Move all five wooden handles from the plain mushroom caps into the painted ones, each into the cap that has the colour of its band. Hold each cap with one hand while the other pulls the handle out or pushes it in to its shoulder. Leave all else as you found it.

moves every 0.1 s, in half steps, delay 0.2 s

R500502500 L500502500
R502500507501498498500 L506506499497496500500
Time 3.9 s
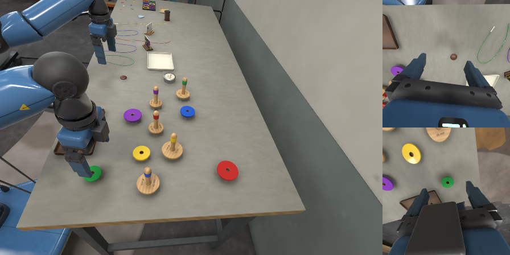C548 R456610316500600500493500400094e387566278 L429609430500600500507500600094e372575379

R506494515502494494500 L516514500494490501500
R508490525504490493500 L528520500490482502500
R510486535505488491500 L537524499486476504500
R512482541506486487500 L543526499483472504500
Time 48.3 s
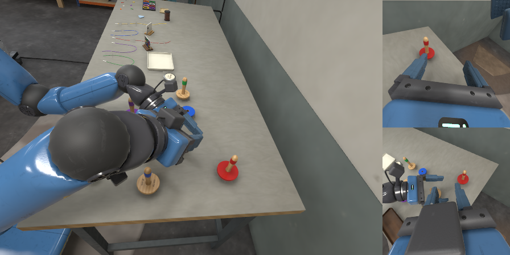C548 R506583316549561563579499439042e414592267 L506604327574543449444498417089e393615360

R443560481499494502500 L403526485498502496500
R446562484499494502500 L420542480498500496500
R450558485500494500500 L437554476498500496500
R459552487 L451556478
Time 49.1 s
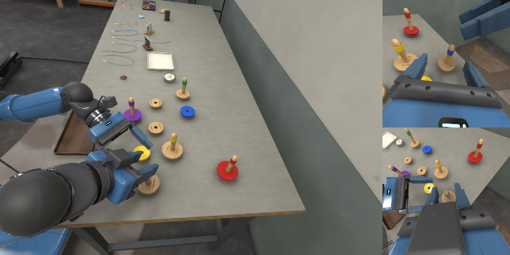C548 R488603310544561565583500444042e394610262 L479619321576539449444500417089e360624361

hold
hold
hold
hold
R503512505 L515510489
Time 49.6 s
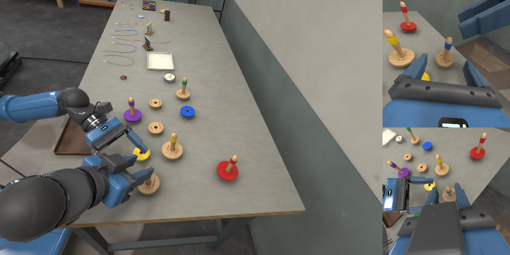C548 R486605310544561565583500444042e392611261 L478621320576539449444500417089e358624361

R508524512 L532520477
R513534516 L541530472
R513540516 L541538472
R510540513 L535538477
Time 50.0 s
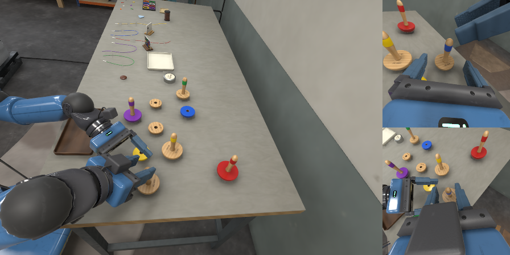C548 R488610313544561565583500444042e392611262 L485626315576539449444500417089e363623360

R505538509 L527534480
R503532505498500499500 L516528487
R502524504 L509522492
R502514504 L505514497
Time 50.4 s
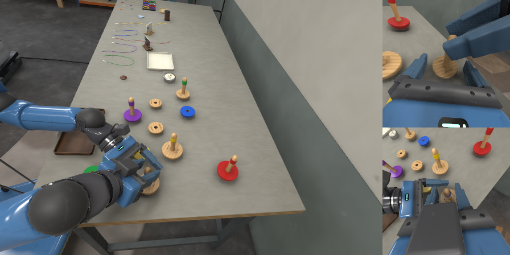C548 R489617314544562565583500444042e391612263 L490632312576539448444500417089e368623359

hold
L500502500
R498500499500500500460 L500502500500500500460
R498502499500500500460 L500502500500500500460
R500502500500500500460 L500502500500500500460
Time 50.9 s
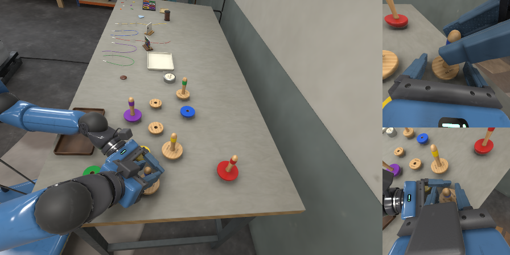C548 R490619315544562565583499444042e390612263 L491634311576539448444500417089e368623359

L500502500500500500460
R500502500500500500471 L500502500500500500460
L500502500500500500490
L500502500500500500490
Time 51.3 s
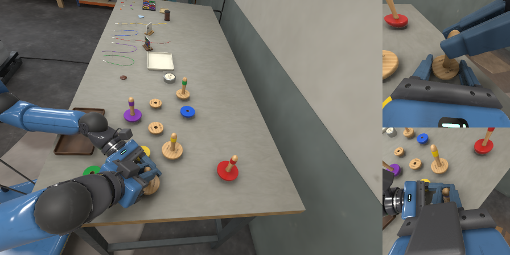C548 R490619315544562565583499444018e390612263 L491634311576539448444500417063e368623358

L500502500500500500490
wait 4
R500498500500492500500 L497504500
R502492501501484498500 L497506500
R502484501501482498500
R500476500501484498500
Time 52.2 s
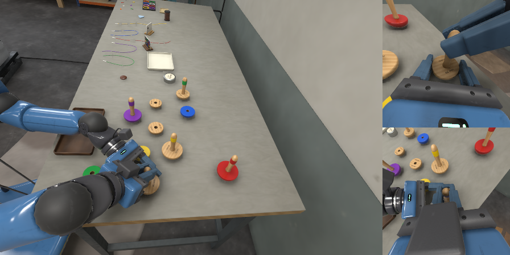C548 R490619315541562567585500448018e392611262 L490634311577539449444500417063e368623359

R500472500501490498500 L497510500
R498474499500496500500 L498506499
L500502500
hold
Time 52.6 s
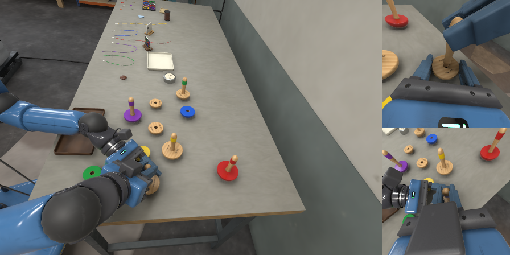C548 R490613315535561571590500456018e396608262 L490634311576539449444500417063e368623359

R500504500
hold
L500502500500500500525
hold
